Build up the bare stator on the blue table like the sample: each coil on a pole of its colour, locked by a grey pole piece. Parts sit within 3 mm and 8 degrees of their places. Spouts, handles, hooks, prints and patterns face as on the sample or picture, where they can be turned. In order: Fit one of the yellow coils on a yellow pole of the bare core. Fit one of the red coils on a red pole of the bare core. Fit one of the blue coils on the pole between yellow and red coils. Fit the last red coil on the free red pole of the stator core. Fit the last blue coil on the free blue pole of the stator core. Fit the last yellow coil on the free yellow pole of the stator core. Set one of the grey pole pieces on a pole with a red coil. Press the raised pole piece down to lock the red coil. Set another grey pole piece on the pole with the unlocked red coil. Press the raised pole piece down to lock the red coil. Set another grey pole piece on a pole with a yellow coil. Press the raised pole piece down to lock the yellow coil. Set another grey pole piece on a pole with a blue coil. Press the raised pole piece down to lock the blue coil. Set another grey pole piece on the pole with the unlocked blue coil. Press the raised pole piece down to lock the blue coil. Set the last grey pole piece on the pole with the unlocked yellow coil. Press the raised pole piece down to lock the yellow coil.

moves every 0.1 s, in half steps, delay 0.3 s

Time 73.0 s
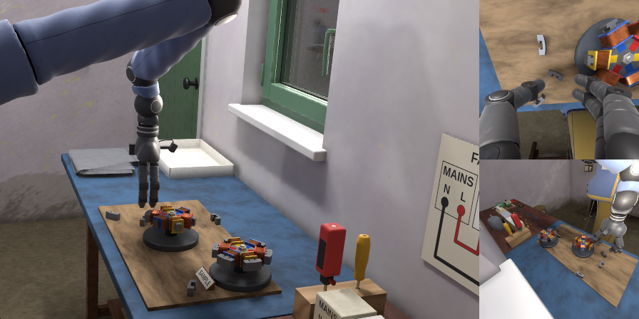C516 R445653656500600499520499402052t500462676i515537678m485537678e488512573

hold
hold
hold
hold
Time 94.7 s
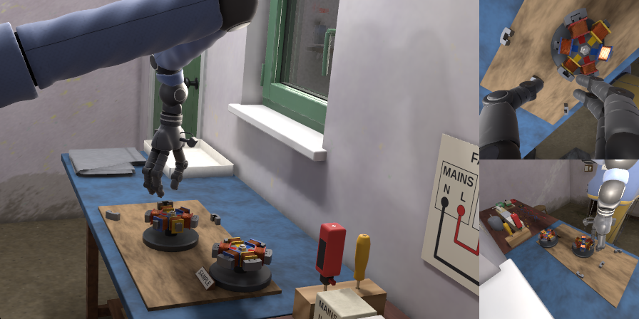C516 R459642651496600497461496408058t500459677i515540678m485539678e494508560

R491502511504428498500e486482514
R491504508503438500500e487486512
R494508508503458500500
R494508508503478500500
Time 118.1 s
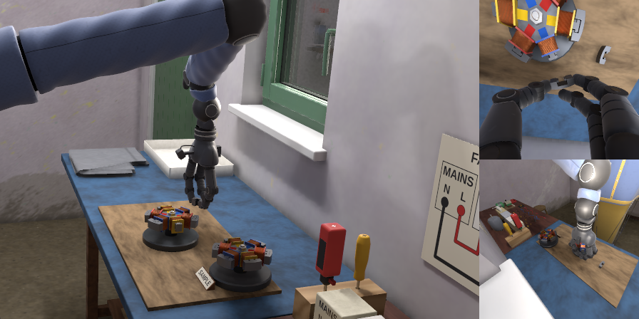C516 R482648649500600502446498584023t500476675i515533679m485510673e500513550

Ri500479494
Rt500511497i500480495m500503501
Rt500510497i500479495
Ri500479494
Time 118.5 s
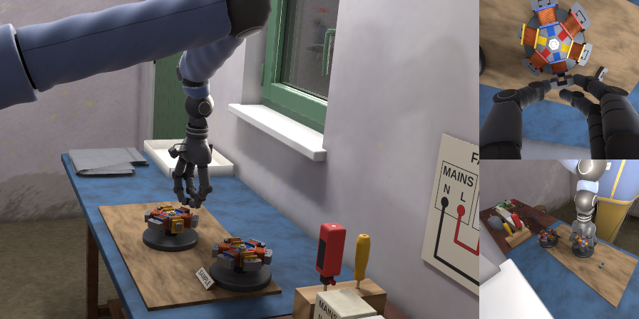C516 R478647644498600502440497580024t500475676i515533679m485512674e500512547

hold
Rt500510497i500481495
Rm500502501
Rt500509497
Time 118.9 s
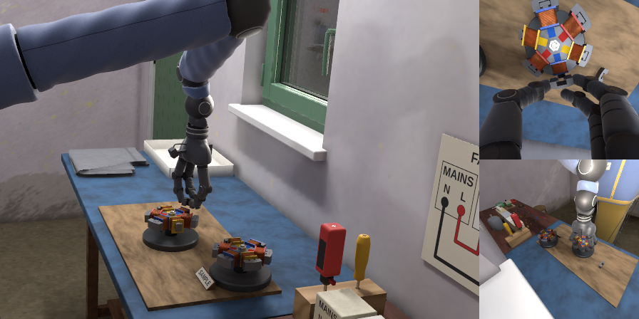C516 R478647644498600502440497580026t500475676i515532679m485514675e500512547

R496502502i500482495
R493508502502498501500t500509497
R494510500t500509497m500501500
R497510500
R497506500
Rt500510497
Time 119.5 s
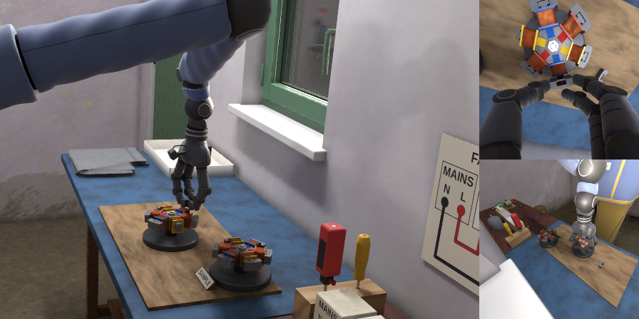C516 R478649644497600503439496579027t500474676i515532679m485516675e501513546

R496498499
Ri500481494m500499499
hold
hold
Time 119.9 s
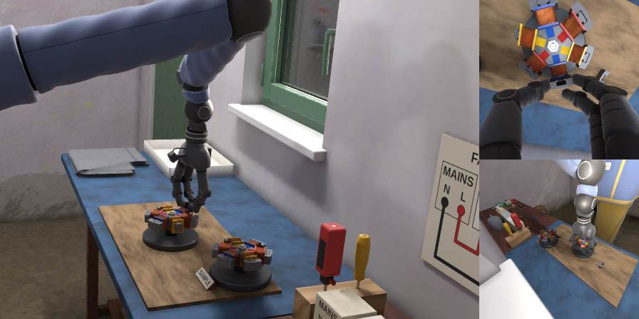C516 R477650644497600503439496579027t500474676i515532679m485516675e501514547

R496498499501498498500t500511496
R494498498
R496496499500498497500
Rt500512496i500480494m500499500
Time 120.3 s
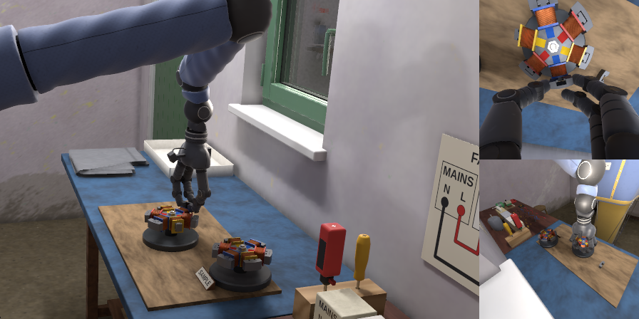C516 R477650644497600503439496579027t500474676i515531679m485515674e501514546

hold
hold
hold
R497498500499502502500
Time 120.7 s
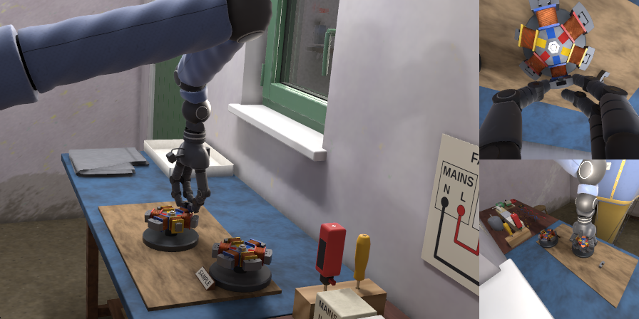C516 R477650644499600503438497578026t500474676i515531679m485514674e501514547

R497498500496502502500
R499498502495500503500
R497500503495500503500
R499502502
R497506500
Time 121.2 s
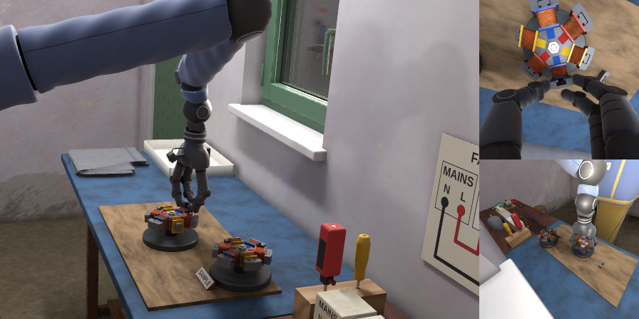C516 R477650644497600501439497579026t500474676i515531679m485514674e501514548

R497512500
R497516500
R497514500
hold
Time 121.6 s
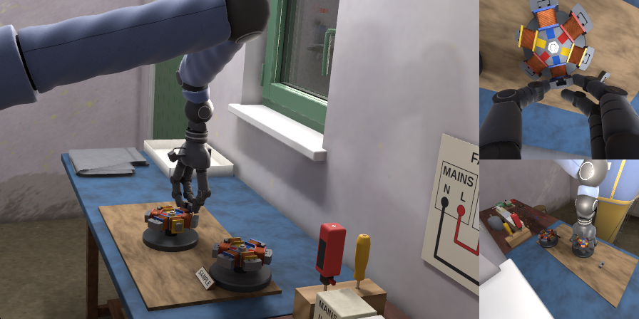C516 R477650644496600500439498579026t500474676i515531678m485514674e501515549

Rt500513496i500479494m500499500
Rm500498500
Rt500514496i500478494
hold
Rt500510497i500484496
R497504500t500503499i500494499
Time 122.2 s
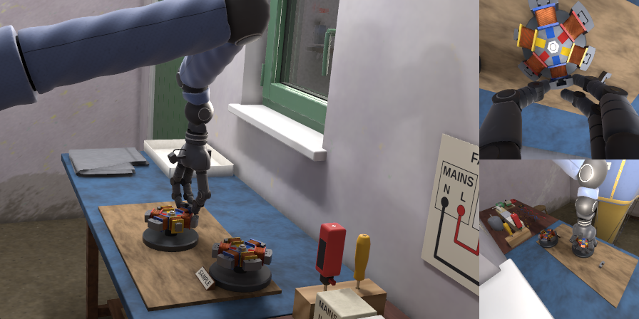C516 R477651644496600500439498579025t500474676i515531678m485512674e501515549

R497498500t500499500i500501500m500501500
Rt500498500i500502500m500503500
R497496500t500497500i500503500m500505500
R497482500t500496500i500504500m500506500e498488496
R497468500500500500500t500487501i500511500m500520503e495478493
R499460502500492500500t500489500i500508500m500521503
R499462504500478500500i500503500m500518503
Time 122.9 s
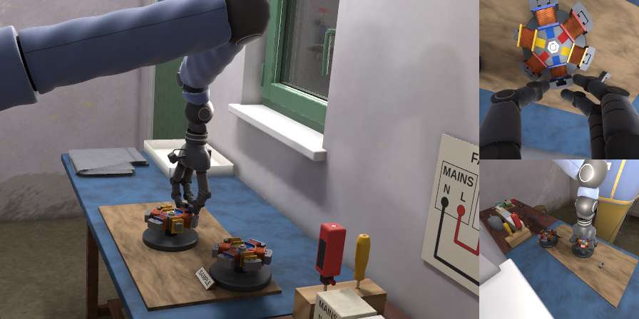C516 R477651644496600500439498579031t500471676i515534678m485516674e500514549

R499474507500456500500t500497500i500498500
R502486510500436500500m500504501e484472516
R504492511503428500500m500502500e482470519
R502496510501426498500
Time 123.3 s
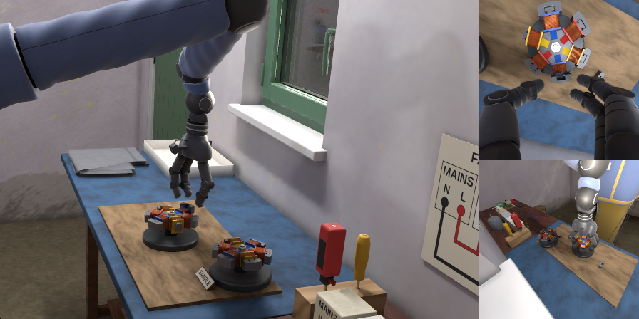C516 R477643644496600500429497571057t500460676i515542678m485536678e498508548

R502496510501424498500
R502498510501424498500e480476520
R502498510501424498500e478472520
R501498511503424497500e478474520
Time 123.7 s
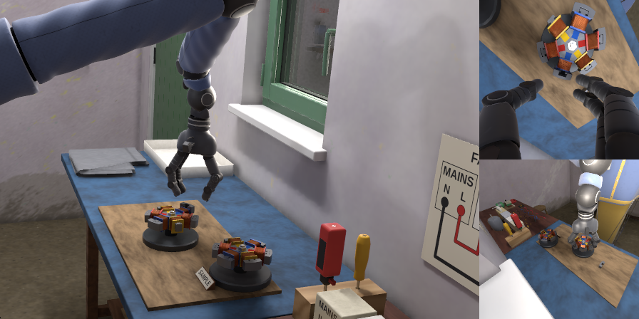C516 R478642647497600499403497523058t500459676i515540678m485539678e494501553

R502500510503424497500e479476519
R502500510501426498500e479478522
R502502510501430498500e480482520
R502502510503438497500e483486517
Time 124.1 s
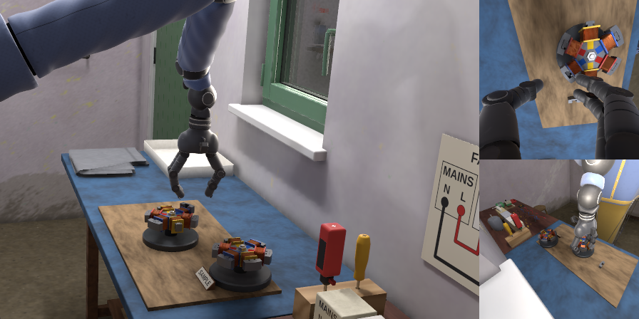C516 R480642649499600499406498465058t500459676i515540678m485539678e488494557

R501506508503458497500e490496515
R502508507501478498500
R499506504500490500500
hold
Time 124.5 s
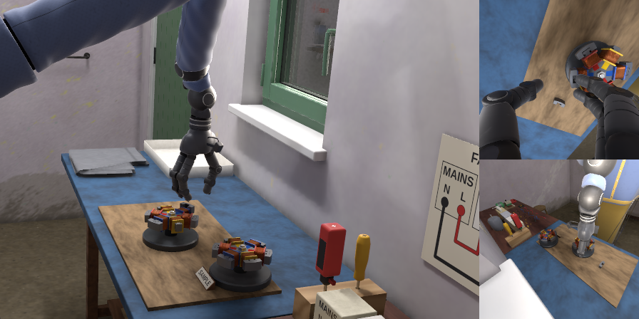C516 R481643651500600500435500424058t500459676i515540678m485539678e484490561

hold
hold
hold
R500504503
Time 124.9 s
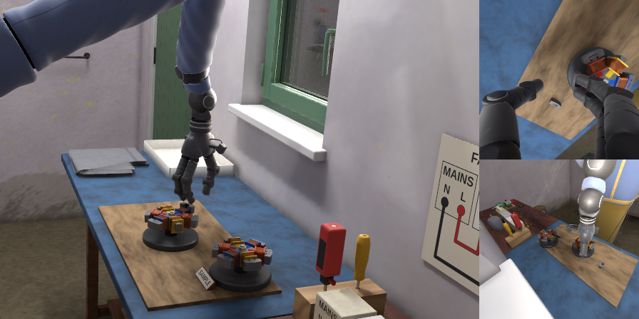C516 R481644651500600500440500420058t500459676i515540678m485539678e484491562

R500512503
R499516502
R497516500
R497522500500500500500
R497528500m500502501e520538498
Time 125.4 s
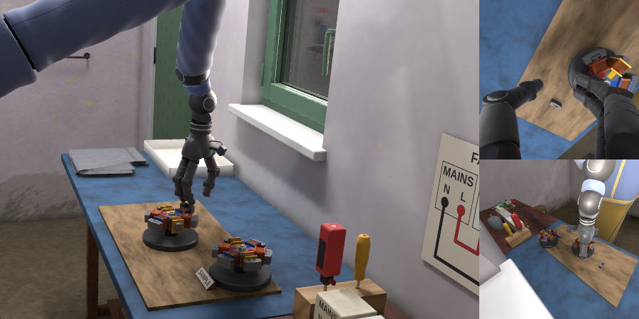C516 R481646651500600500440500420057t500459676i515539678m485539678e485492563

R497530503i500503501e525546495
R499530504m500503502e524544497
R499528504i500502502m500503502
R499526502
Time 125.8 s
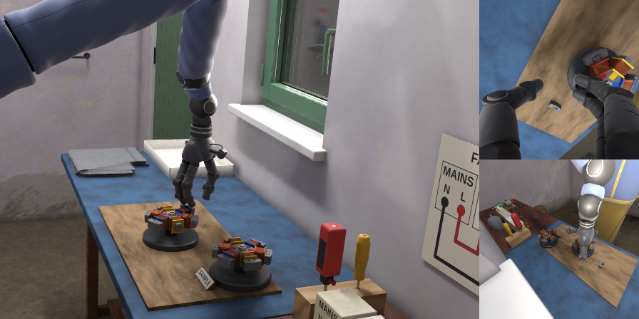C516 R481649652499600499440498420057t500459676i515539677m485538677e487497563

R497526500
hold
Rm500501502
Ri500500502
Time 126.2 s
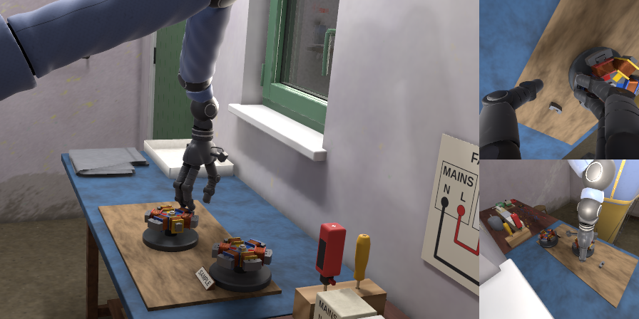C516 R482650652498600498440497420058t500459676i515540677m485540677e488500564

hold
hold
R497504500504500498500t500502500i500500501m500500501
R496484502501502498500t500508499i500494500m500494500
R487472510t500516497i500488498m500488498
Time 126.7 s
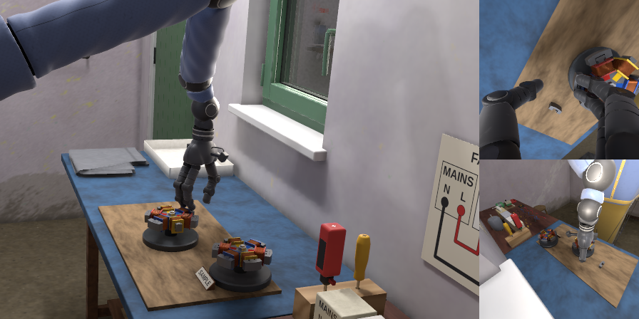C516 R482650652498600497440496420058t500459676i515540677m485540677e488500564

R472466518503504497500t500519495i500485497m500485497
R445476537503512497500t500495501i500502501m500502501
R424494556504522495500e478512547
R420520564504526495500i500508502e479532559
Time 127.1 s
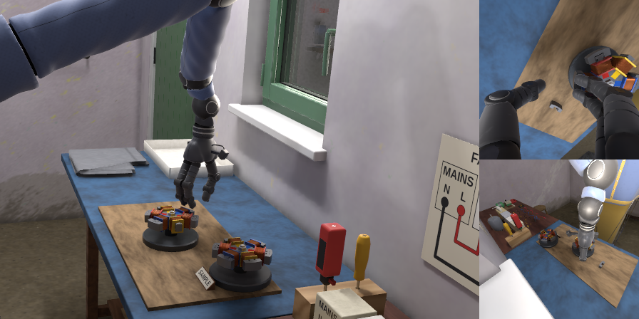C516 R480647654497600497439496421040t500470675i515533677m485532677e486497565

R428540557503524497500e485548558
R451548537503516500500m500501500e494548545
R476544519
R489532507
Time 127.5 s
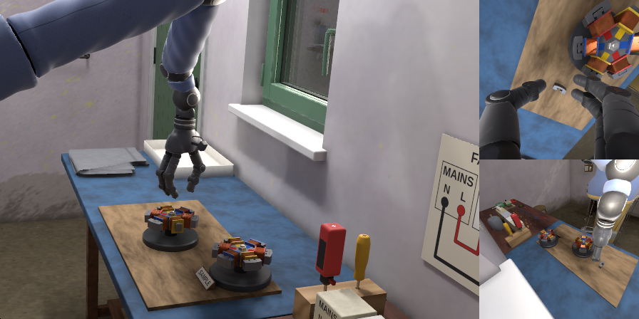C516 R465648665500600499427499432051t500462676i515536678m485536678e482503576

R494522500
R497510500
R497502500
hold
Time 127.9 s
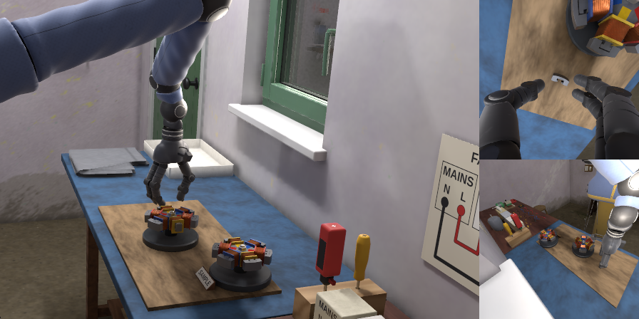C516 R460657669500600500424500435052t500462677i515536678m485537678e482509580

hold
hold
hold
hold
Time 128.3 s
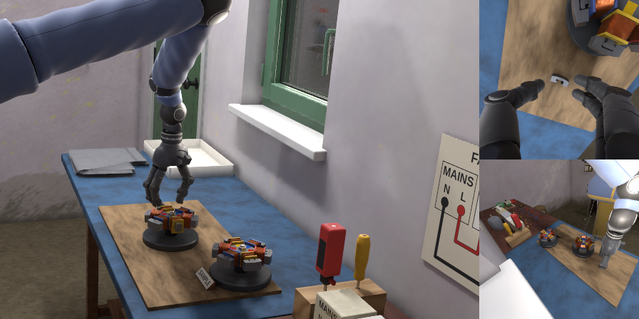C516 R460658669500600500424500435052t500462677i515536678m485537678e482509581

R498498499
R500498497
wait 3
R498508499498510499500
R498518499498518499500
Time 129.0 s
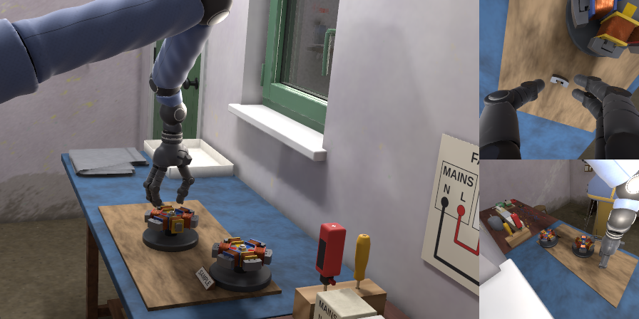C516 R460658669500600500424500435052t500462677i515536678m485537678e482509580

R498530499500514500500
R498536496
R498530496501502498500
R498520499
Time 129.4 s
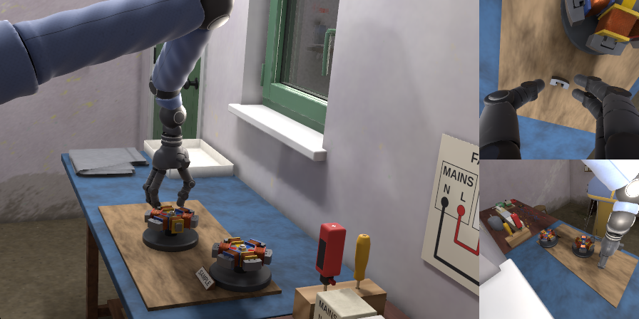C516 R460662669500600500418500442052t500462677i515536678m485537678e483513581

R497510500
hold
hold
hold
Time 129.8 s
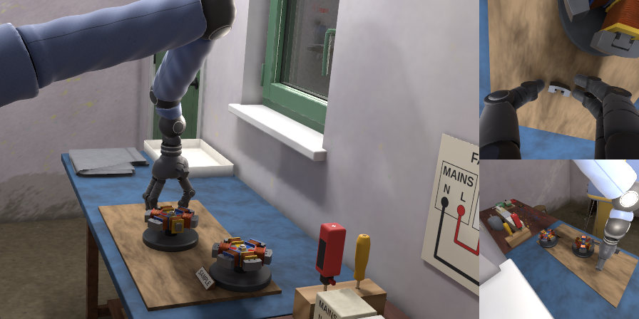C516 R460668668501600500418501443052t500462677i515536678m485537678e484517582

Rt500508500i500491500m500491500
Rt500512500i500488500m500487500
Rt500512500i500488500
Rt500503499i500498499m500497499
Rt500509497i500495498m500492497
Rt500518493i500490496m500485494
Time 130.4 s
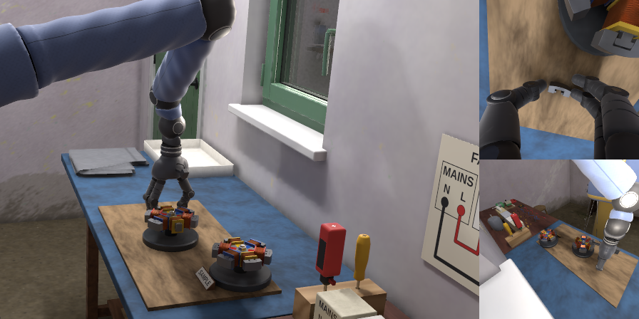C516 R460668668501600500418501443037t500469677i515528678m485529679e484517582

R498488499t500521492i500487495m500482494
R498472499t500521492i500487496m500478493
R500448494t500518494m500475493e496464486
R501420483m500473492e496444473
